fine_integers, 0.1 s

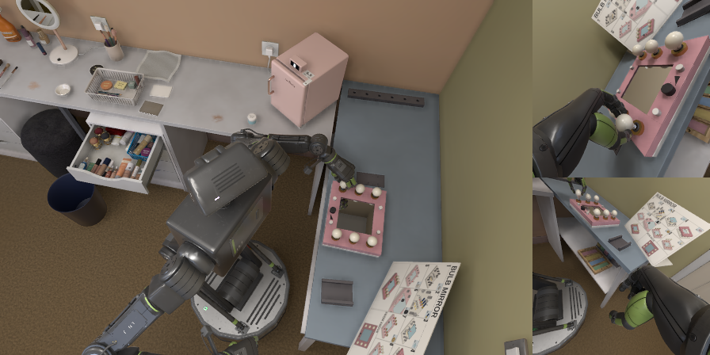R 235 -244 120, -18 20 -96, 65 76 3, 26, tips 15 18 124, 15 75 126, 6 43 74, -10 40 66, -21 39 59. L 238 467 97, 20 18 -96, -97 15 -17, 30, tips 15 -24 124, 24 -69 125, 6 -69 125, -10 -43 56, -22 -42 51. Base. Camera 367 -319 1441, -26 41 -87, 84 54 0
23533,-24353,12000,-10027,-27155,-1847,2641,1484,1795,12434,1504,7538,12567,639,4335,7405,-986,3972,6567,-2101,3917,5942,23789,46736,9675,-18932,21631,46,2958,1520,-2443,12438,2361,-6854,12540,622,-6947,12527,-981,-4337,5581,-2153,-4202,5117,0,0,0

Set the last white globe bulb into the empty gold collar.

23545,-24359,11990,-10029,-27147,-1826,2621,1483,1750,12435,1497,7513,12566,639,4340,7420,-989,3978,6582,-2158,3918,5901,23761,46799,9058,-18938,21625,46,1428,1547,-3195,12256,2293,-6613,12446,616,-6460,12393,-999,-4265,5635,-2111,-4200,5148,-1,2,-1
